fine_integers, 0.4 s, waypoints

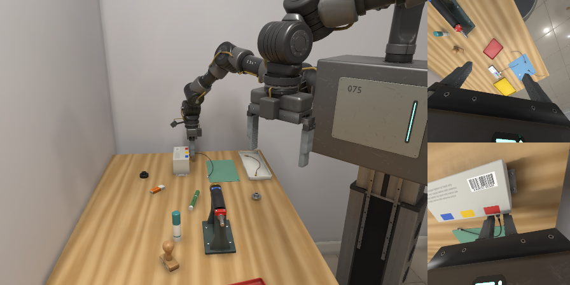R 49 -797 52, 10 12 -99, -64 -75 -15, 19. L 451 -74 387, 0 0 -100, 0 100 0, 110. Base. Camera 963 262 635, -66 -66 -36, -71 71 0
4860,-79673,5161,-28150,10305,-804,1912,45078,-7422,38658,5,-31403,-30,11000,0,0,0

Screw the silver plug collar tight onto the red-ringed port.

5167,-79320,5190,-33870,12428,3248,1312,45109,-7274,38650,6,-31406,-3,11000,-71,-24,-4
